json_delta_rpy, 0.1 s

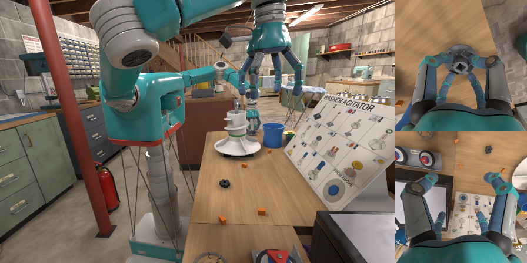R 507 -385 336, 1 0 -100, 50 87 1, 104, tips 0 -59 123, 59 0 123, 0 59 123, -59 0 123. L 510 296 33, -1 0 -100, -35 94 0, 41, tips 0 27 123, 28 0 123, 0 -28 123, -28 0 123. Base. Camera 455 -812 380, -24 92 -30, 97 23 -8

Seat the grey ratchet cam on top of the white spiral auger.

{"left": {"position": {"x": -0.3, "y": 0.2, "z": -1.5}, "grip": 0.16, "ring": {"ring_x": 1.1, "ring_y": 0.0, "ring_z": 0.1}}}
